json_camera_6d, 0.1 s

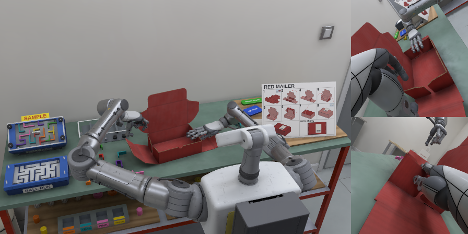R 154 148 2029, -44 84 32, -81 -21 -55, 39, tips 30 105 101, 28 153 106, 5 166 110, -19 155 106. L -184 78 1813, 10 77 63, -82 42 -39, 30, tips 14 -19 123, 17 -83 124, 7 -47 80, -11 -43 71. Base. Camera 1274, 1 -82 -57
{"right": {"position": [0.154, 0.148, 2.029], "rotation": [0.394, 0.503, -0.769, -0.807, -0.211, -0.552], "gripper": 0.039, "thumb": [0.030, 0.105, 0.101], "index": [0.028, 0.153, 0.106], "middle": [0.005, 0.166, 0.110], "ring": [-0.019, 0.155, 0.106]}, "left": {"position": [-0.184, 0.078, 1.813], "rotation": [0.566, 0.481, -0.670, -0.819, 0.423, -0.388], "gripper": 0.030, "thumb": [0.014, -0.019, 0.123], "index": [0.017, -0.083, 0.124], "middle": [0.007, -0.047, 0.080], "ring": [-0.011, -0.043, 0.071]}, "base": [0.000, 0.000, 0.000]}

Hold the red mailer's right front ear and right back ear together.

{"right": {"position": [0.155, 0.161, 2.035], "rotation": [0.401, 0.504, -0.765, -0.822, -0.171, -0.543], "gripper": 0.024, "thumb": [0.031, 0.105, 0.101], "index": [0.036, 0.140, 0.118], "middle": [0.005, 0.166, 0.110], "ring": [-0.023, 0.151, 0.110]}, "left": {"position": [-0.225, 0.082, 1.789], "rotation": [0.580, 0.471, -0.664, -0.804, 0.459, -0.377], "gripper": 0.031, "thumb": [0.015, -0.018, 0.123], "index": [0.017, -0.084, 0.124], "middle": [0.007, -0.047, 0.080], "ring": [-0.011, -0.043, 0.071]}, "base": [0.000, 0.000, 0.000]}
